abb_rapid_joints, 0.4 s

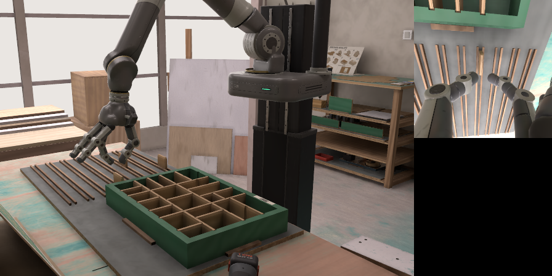R joints 29 44 13 107 -27 29 1, 588 -168 115, 10 -2 -99, 98 -19 11, 17, tips 0 -21 175, 30 125 156, 0 19 178, -30 124 157. Torso joints 867. Base. Camera 1335 906 502, -71 -66 -25, -68 73 0
MoveAbsJ [28.9,43.8,13.3,106.8,-26.6,29.4,0.8], vmax, fine, tool0;
g_MoveTo 17.0;
Set_thumb [0.0,-21.0,175.4];
Set_index [30.3,125.2,156.4];
Set_middle [0.0,19.3,177.8];
Set_ring [-30.3,124.3,157.0];
Set_torso [867.2];
Set_base [0.0,0.0,0.0];

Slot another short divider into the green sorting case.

MoveAbsJ [27.6,45.6,11.9,106.4,-26.6,27.5,2.6], vmax, fine, tool0;
g_MoveTo 16.9;
Set_thumb [0.0,-21.2,175.3];
Set_index [30.3,125.2,156.3];
Set_middle [0.0,19.4,177.8];
Set_ring [-30.3,124.0,156.9];
